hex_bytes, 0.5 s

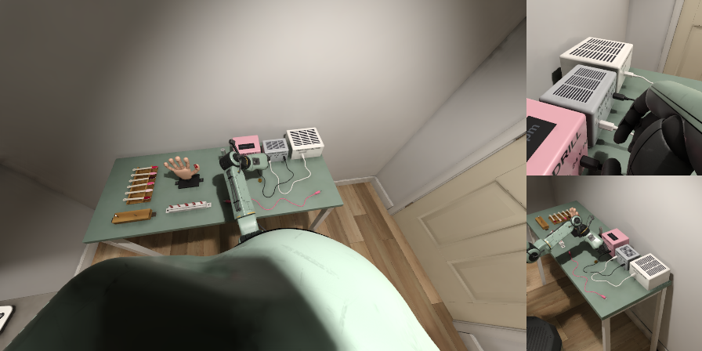R -31 753 597, -7 87 50, 99 0 14, 11, tips 22 35 129, 23 78 130, 8 52 89, -13 49 79. Base. Head 25 56. Camera 834, 0 83 56, 100 0 0

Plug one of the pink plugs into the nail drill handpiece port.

7FC7D07498338007AAE0D8027ED803801814801800800800800800800800800800800800
